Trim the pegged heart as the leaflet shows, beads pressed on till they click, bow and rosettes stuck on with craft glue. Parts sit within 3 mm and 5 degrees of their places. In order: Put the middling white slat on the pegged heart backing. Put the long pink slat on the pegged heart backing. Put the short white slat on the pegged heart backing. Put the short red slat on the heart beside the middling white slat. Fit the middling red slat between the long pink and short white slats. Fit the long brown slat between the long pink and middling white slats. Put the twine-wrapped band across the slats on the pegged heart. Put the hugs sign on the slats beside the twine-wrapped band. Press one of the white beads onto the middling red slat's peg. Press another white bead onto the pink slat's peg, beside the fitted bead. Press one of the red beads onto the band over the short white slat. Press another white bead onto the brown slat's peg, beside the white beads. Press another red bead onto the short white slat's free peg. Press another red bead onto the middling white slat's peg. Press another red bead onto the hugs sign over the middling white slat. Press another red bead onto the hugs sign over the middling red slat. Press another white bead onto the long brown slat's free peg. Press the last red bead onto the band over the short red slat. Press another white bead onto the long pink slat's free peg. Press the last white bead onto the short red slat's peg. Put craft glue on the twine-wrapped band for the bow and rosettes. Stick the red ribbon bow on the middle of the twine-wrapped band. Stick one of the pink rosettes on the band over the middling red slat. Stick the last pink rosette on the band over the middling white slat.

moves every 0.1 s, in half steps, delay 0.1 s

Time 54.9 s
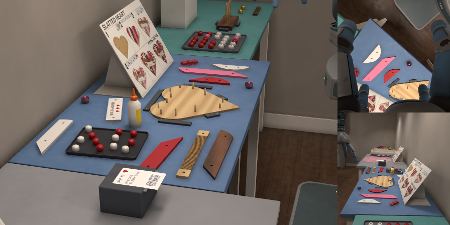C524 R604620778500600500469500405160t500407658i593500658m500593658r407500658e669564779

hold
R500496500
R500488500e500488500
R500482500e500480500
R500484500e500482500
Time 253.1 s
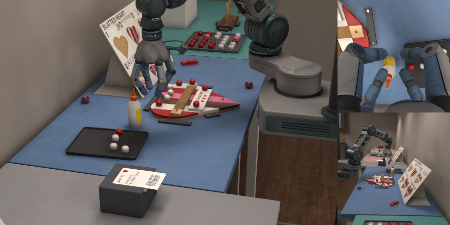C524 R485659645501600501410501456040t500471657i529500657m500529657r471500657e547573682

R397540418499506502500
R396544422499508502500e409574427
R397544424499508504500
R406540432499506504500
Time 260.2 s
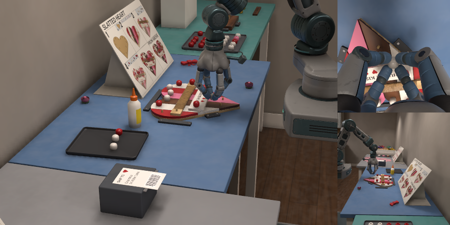C524 R538678682499600500407499463016t500481656i518500656m500516656r483500656e591568696

R525524525
R507520509
R501510503
R500502500
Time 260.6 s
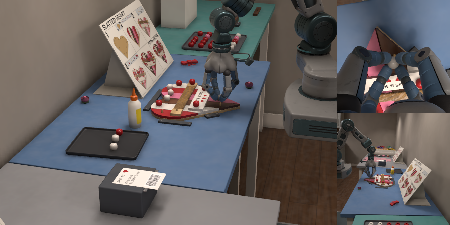C524 R542682687500600500407500463016t500481656i518500656m500516656r483500656e595567698

hold
hold
hold
R499502497
R500506496
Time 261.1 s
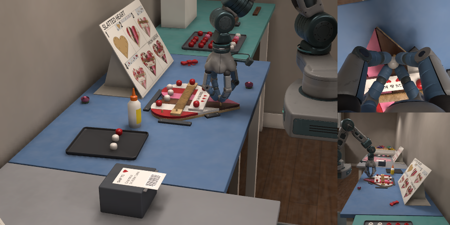C524 R543682687500600500407500463016t500481656i518500656m500516656r483500656e594567698

R500510496
R501510498
R500510500
R500508500
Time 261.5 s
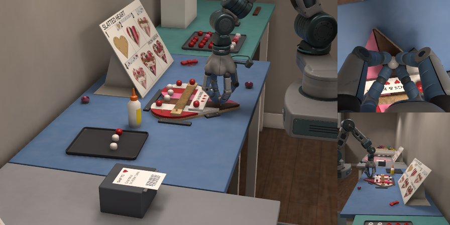C524 R542683686500600500407500463016t500481656i518500656m500516656r483500656e593568697

hold
hold
hold
R500508500t500509496i483500491m500486492r517500491
R500514500i482500490m500484492r518500490
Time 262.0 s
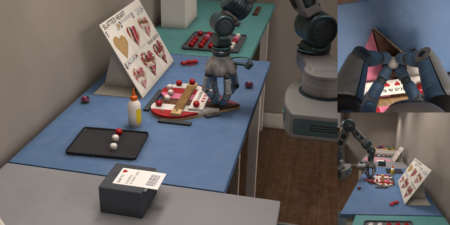C524 R542684686500600500407500463016t500481656i518500656m500516656r483500656e593568697

R500516500t500510496
R500516500m500485492
R500516500
hold
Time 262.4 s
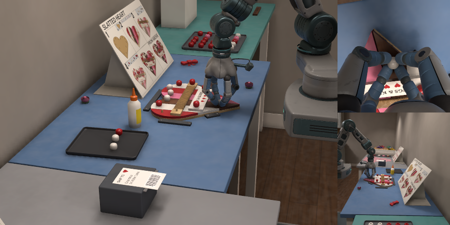C524 R543686686500600500407500463015t500481656i517500656m500515656r483500656e592569697

hold
R499506502
R499500502t500508496i487500493m500488494r513500493
R499498502t500503499i495500498m500496498r504500498
Rt500499500i501500500m500501500r499500500
Rt500497500i503500500m500503500r497500500
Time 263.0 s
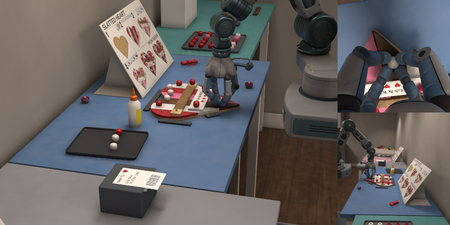C524 R543685686500600500407500463017t500480657i518500656m500516656r482500656e592569697

hold
hold
R500498500
R501488498t500501500
R497474497t500495500i506500500m500507500r493500500
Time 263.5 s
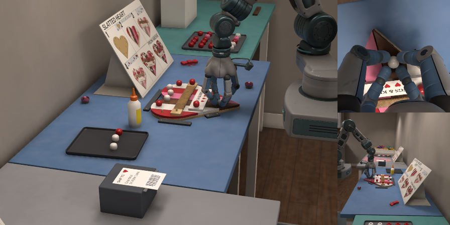C524 R543685687500600500407500463022t500478656i521500656m500519656r480500656e592568697

R481460484500498500500t500494501i507500501m500509501r492500501
R458452466500496500500t500494501i507500501m500509501
R431460442500494500500t500496501r495500501
R410472423501492498500i503500501m500503501
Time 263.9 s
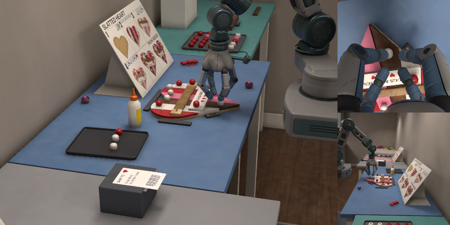C524 R538677683499600500407499462034t500473657i526500657m500526656r473500657e593567697

R400480415501490498500m500502501
R399482414500490500500e419534455
R399480414499490502500i501500500e419534455
R401478413499490502500e419534450
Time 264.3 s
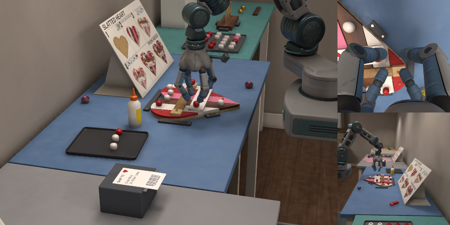C524 R518672667501600500410501456039t500471658i529500658m500529657r471500657e577572689

R397480412499490502500
R398482416499490502500
R395486419499490502500
R390494426501490503500
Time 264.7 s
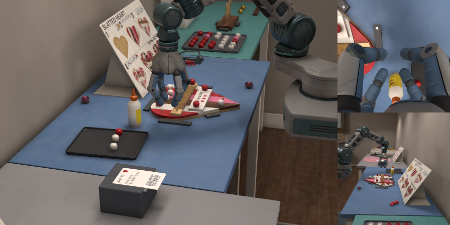C524 R497668649501600500413500450040t500471658i530500658m500529658r471500657e559579678

R384512445501488503500
R383532468499490502500
R396546495499492502500
R416550510499494502500
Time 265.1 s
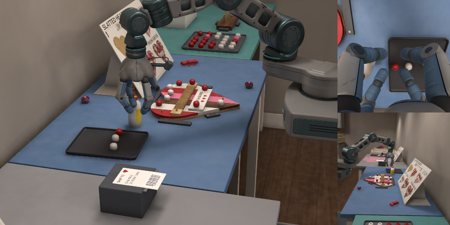C524 R474669637501600500418501443040t500471658i530500658m500529658r471500657e538591665

R445538515
R465526512500498504500
R484512509
hold
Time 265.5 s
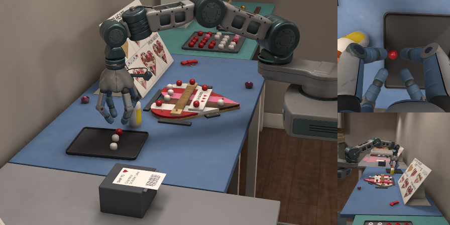C524 R461678639501600500419501441040t500471658i530500658m500529658r471500657e528602661

hold
hold
R500510500t500505500i495500500m500495500r505500500
R500522500
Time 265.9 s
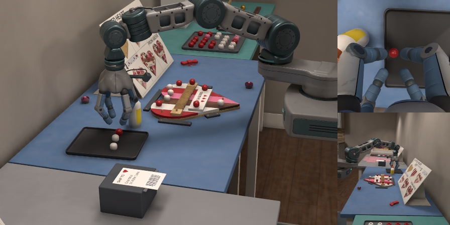C524 R460678639500600500419500441040t500471658i530500658m500529658r471500657e528602662

R500534500t500505500i495500500m500495500
R501538498t500502499i497500499m500497499r502500499e499522502
R501532498t500505498i493500497m500493497r507500497
R501522498t500502499i497500499m500497499r503500499
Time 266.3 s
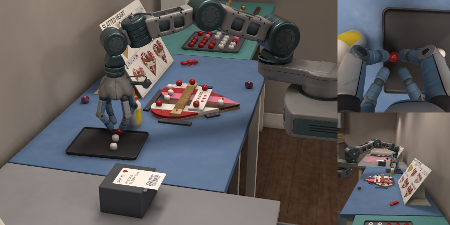C524 R460684639500600500419500441029t500476657i525500657m500524657r475500657e527605661

R499510493t500504499i493500498m500493498r506500498
R498506488t500506498i490500496m500491496r509500497
R499506493t500507497i490500495m500490495r510500496
R501510498t500496502i505500503m500506503r495500503
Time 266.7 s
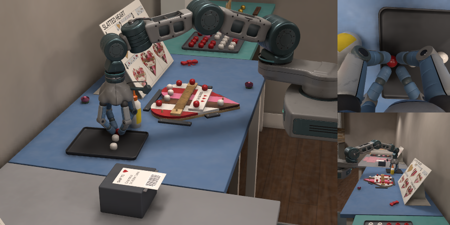C524 R460687638500600500419500441018t500481656i518500655m500517655r482500655e527607661

R501510503i509500504m500509504r492500504
Rt500493503i510500505m500511505r491500504
Rt500497501m500506502
Rt500505500i496500500m500496500r504500500
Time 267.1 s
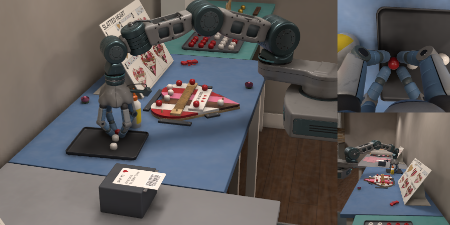C524 R460689638500600500419500441026t500477657i522500657m500522657r477500657e526607660

Rt500505500i493500500
Rt500505500i493500499r506500500
Rt500505500i494500500m500495500r506500500
Rt500503500i498500499m500498500r506500500
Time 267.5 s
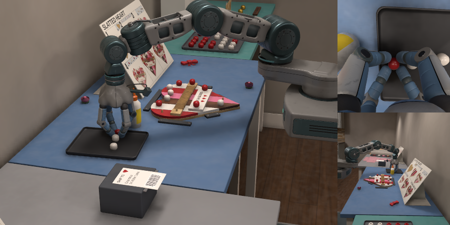C524 R460689638500600500419500441020t500481658i519500658m500520657r480500658e526607660

Rt500503498i494500497m500495498r505500497
Rt500506496i488500494m500490495r510500494
hold
Ri489500495
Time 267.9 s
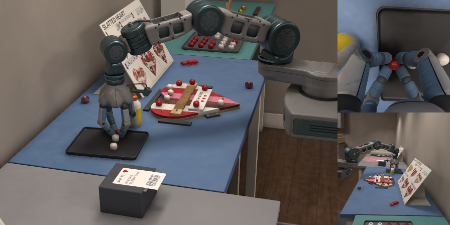C524 R460689638500600500419500441017t500482657i518500658m500518658r482500658e526607660

hold
hold
R500488500
R503472499
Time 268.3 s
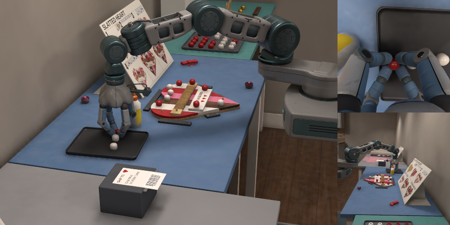C524 R460689638500600500419500441016t500483657i517500658m500518657r482500657e526607660

R511448494500502500500
R527432487500506500500
R558428478500516500500
R588440479499526497500t500506497i488500494m500490494r511500494
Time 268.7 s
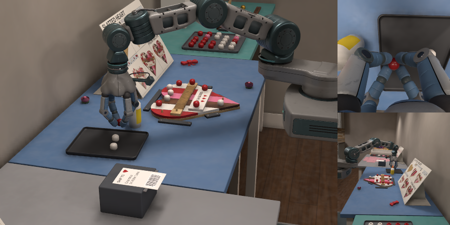C524 R464678636499600500418499443016t500483657i517500658m500518657r482500657e529601661

R598464518499538497500t500507497i487500494m500488494r512500494
R595490564501546498500t500508496i486500492m500487493r513500493e582448565
R589508596501550498500i486500493e578454574
R584514602499548497500e572458574
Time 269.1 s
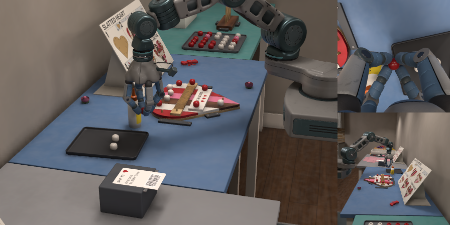C524 R483672642499600501405499469016t500483657i517500657m500518657r482500657e545588668

R578516602499548497500e569464571
R576514601499546497500
R569514592499542497500
R555516572501534498500
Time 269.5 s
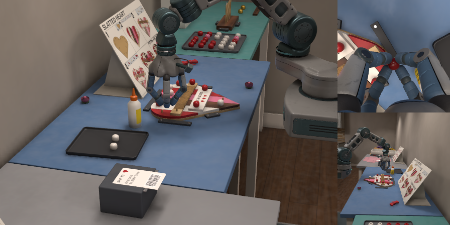C524 R500675663499600500400499502016t500483657i517500657m500518657r482500657e560580683

R532522543501520498500
R514524519500508500500
R503518503
hold
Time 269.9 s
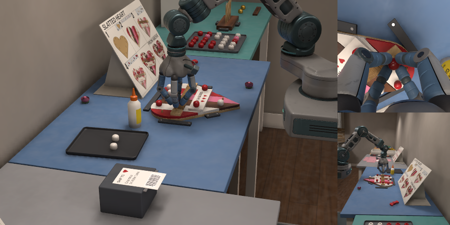C524 R506679671500600500401500515016t500483657i517500657m500518657r482500657e566577688

hold
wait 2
R500504500
R500508500
R500510500
